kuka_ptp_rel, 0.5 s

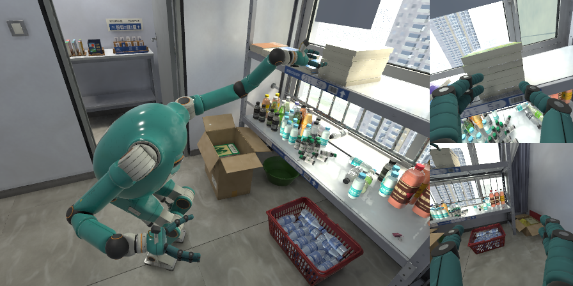R joints -12 15 56 138 120 -51 32, 331 -387 768, 91 41 -7, 40 -91 -8, 126, tips 0 -75 146, 12 74 147, -12 74 147. L joints 128 63 -35 79 14 -86 117, 749 372 1199, 87 49 -10, 45 -85 -28, 60, tips 0 39 146, 12 -38 147, -12 -38 147. Torso joints 229. Base. Camera 488 -851 1459, -16 82 -54, 98 20 2

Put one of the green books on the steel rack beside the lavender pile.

R: PTP_REL {A1 0.05, A2 -0.07, A3 -0.15, A4 -0.14, A5 -0.09, A6 -0.08, A7 -0.15}
L: PTP_REL {A1 -8.88, A2 6.03, A3 2.73, A4 12.85, A5 8.11, A6 -1.25, A7 -4.37}
L: GRIP(60.0)
SET_torso({t1 1.1})
